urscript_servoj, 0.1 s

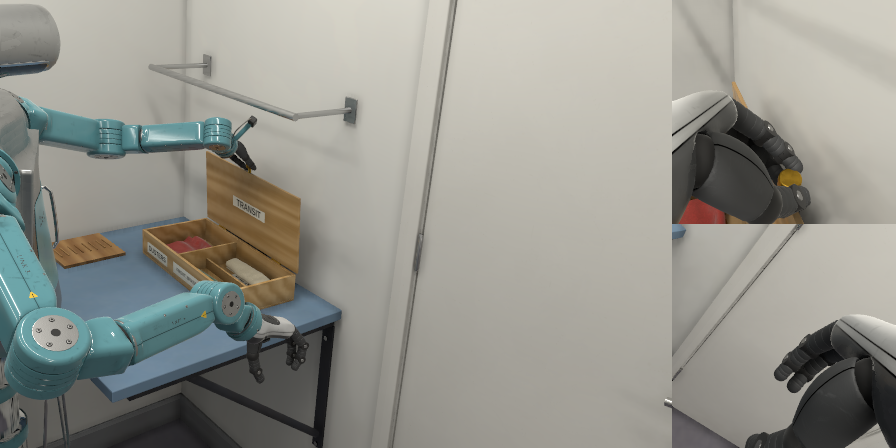R joints 33 60 -42 106 47 -45 22, 515 -299 962, 16 6 -99, 94 31 17, 52, tips 15 13 124, 21 80 125, 4 80 125. L joints 65 42 -54 81 9 -97 142, 633 459 1110, 70 21 -68, 28 -96 0, 10, tips 15 -34 124, 21 -59 125, 4 -59 125. Torso joints 390. Base. Camera 191 -1362 1675, 34 87 -36, 94 -33 9
servoj([0.5784, 1.0410, -0.7262, 1.8468, 0.8139, -0.7824, 0.3924]) # right
rq_move(117) # right
set_thumb([0.015, 0.013, 0.124]) # right
set_index([0.021, 0.080, 0.125]) # right
set_middle([0.004, 0.080, 0.125]) # right
servoj([1.1349, 0.7405, -0.9360, 1.4096, 0.1500, -1.6957, 2.4763]) # left
rq_move(228) # left
set_thumb([0.015, -0.034, 0.124]) # left
set_index([0.021, -0.059, 0.125]) # left
set_middle([0.004, -0.059, 0.125]) # left
set_torso([0.390])
set_base([0.000, 0.000, 0.0000])

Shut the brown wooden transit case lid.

servoj([0.5778, 1.0413, -0.7260, 1.8483, 0.8125, -0.7830, 0.3939]) # right
servoj([1.1189, 0.7606, -0.9297, 1.4526, 0.1554, -1.7075, 2.4789]) # left
rq_move(255) # left
set_thumb([0.017, -0.052, 0.118]) # left
set_index([0.021, -0.047, 0.121]) # left
set_middle([0.005, -0.054, 0.123]) # left
set_base([0.000, 0.000, -0.0001])
